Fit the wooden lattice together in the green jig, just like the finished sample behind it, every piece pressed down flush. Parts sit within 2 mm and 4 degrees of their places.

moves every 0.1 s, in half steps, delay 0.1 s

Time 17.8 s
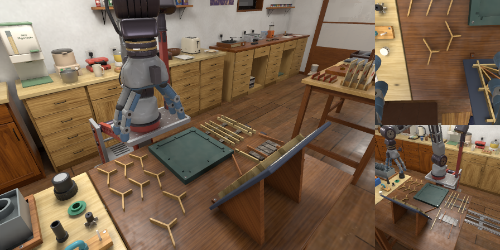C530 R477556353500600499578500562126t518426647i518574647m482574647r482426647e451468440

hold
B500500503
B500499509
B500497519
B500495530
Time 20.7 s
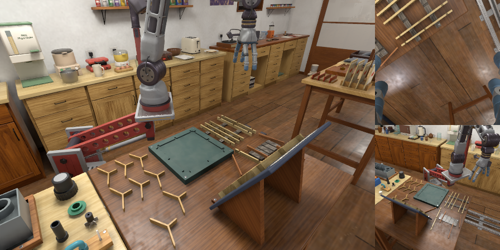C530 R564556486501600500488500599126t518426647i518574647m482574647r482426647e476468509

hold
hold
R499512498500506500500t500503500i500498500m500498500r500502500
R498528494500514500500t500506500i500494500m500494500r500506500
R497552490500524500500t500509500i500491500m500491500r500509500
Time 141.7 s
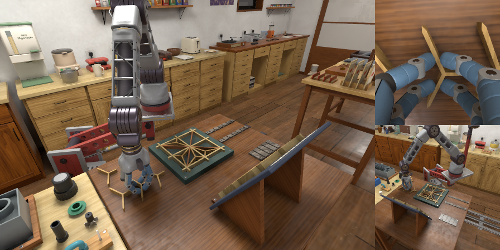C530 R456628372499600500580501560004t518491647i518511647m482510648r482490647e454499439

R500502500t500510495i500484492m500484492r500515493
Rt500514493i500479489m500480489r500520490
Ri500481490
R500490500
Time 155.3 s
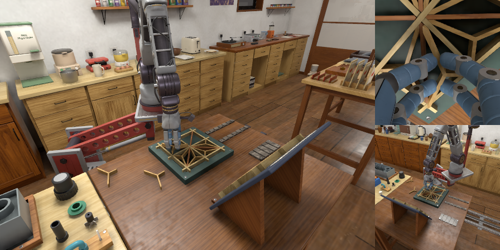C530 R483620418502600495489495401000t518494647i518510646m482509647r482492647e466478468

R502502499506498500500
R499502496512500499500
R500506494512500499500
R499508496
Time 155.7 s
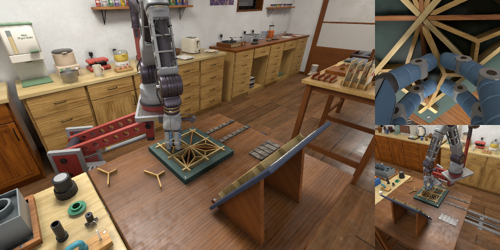C530 R484621418500600500490500400000t518494647i518510646m482509647r482492647e467479466

R502510499502500499500
R500504500
hold
hold
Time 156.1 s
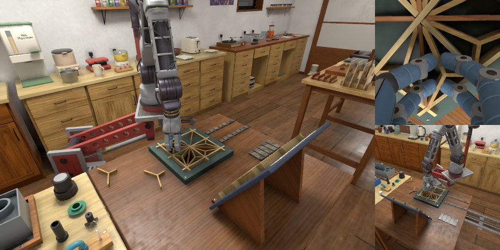C530 R484622417501600503490503400000t518494647i518510646m482509647r482492647e467480464

hold
hold
R500502500t501507497i500490496m500489496r500510496
R500504500t500501500i500499500m500499500r500501500
Rt500499500i500501500m500501500r500499500
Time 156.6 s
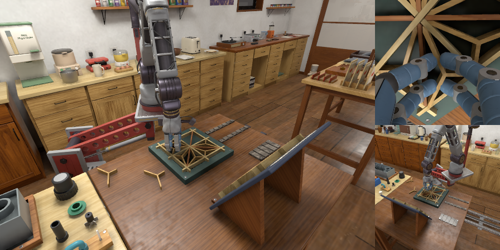C530 R483622417501600503490503400001t518493647i518510646m482510647r482492647e467480464

hold
Rt500499499i500500499m500500499r500499499
R500498500i500501500m500501500r500498500
R500494500t500495500i500505500m500505500r500494500
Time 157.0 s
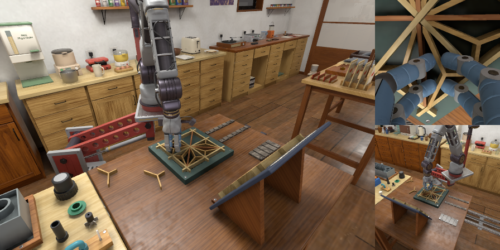C530 R483622417501600503490503400005t518491647i518512646m482511647r482491646e467480464

R501490502t500490500i500509500m500509500r500490500
R501486504498500501500t500492500r500491500
R500484508494502500500t501494500i500505500m500505500r500494500
R501488518t501499500i500501500m500500499r500499500
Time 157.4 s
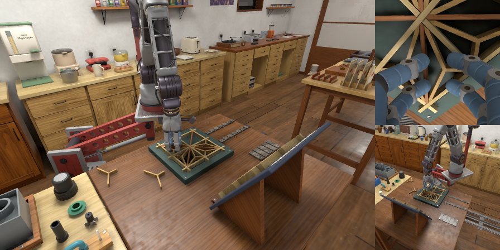C530 R484620418501600501490501400021t518483646i518520646m482519647r482482647e467479466

R502496524i500498500m500498500r500501500
R503506518t500501500i500497500
R500512506
R500514500
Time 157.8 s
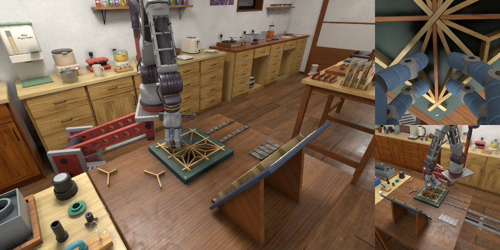C530 R484620421501600500489500401020t519482646i518518646m482518647r482482647e467477469

R500510500
hold
hold
R501498502t500498500i500502500m500503500r500498500
R498488499
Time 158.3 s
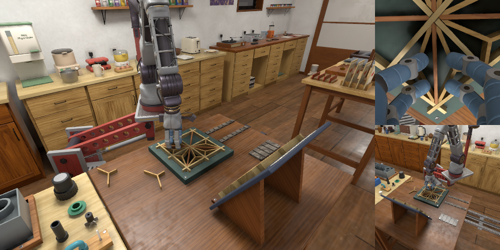C530 R484621421501600499489499401019t519483646i518517646m482517646r482483646e467478468

R483476490500506500500r500499500
R463470479500514500500
R432478463500524500500
R406490445500534500500
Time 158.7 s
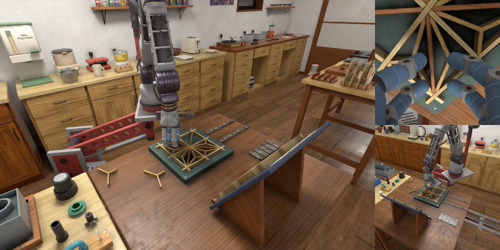C530 R480617419501600499485500401023t519481646i518519646m482519646r482481646e464476470

R392500438500538500500
R392500438500540500500m500499500
R390500439501540502500
R392500438501540502500
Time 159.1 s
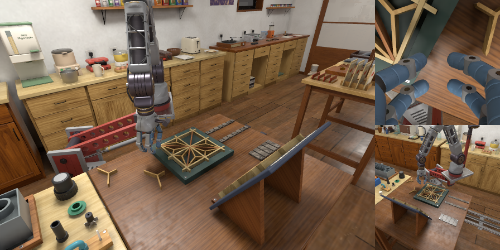C530 R459615407502600499460500408023t519481646i518519646m482520646r482481646e454478465

R392502438501538502500
R392504438499538502500
R402518444499536502500
R416530452498530501500
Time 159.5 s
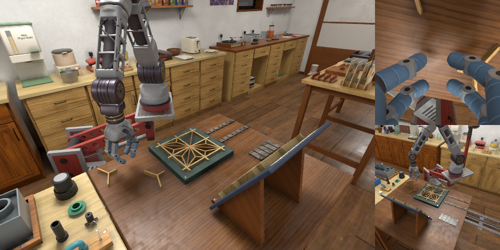C530 R436616394501600500436500423023t519481646i518519646m482519646r482481646e443483457

R441536466498520501500
R463532479499514502500
R485520490
R495508497
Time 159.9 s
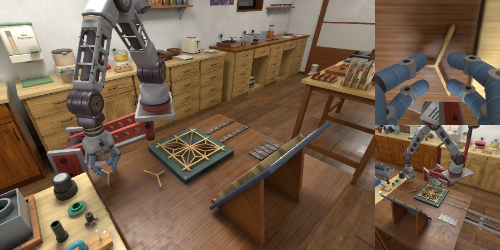C530 R423622387501600499424500435023t519481646i518519646m482519646r482481646e436490449

R500500500500500500500
hold
hold
hold
R501516502t500503500i500497500m500497500r500503500
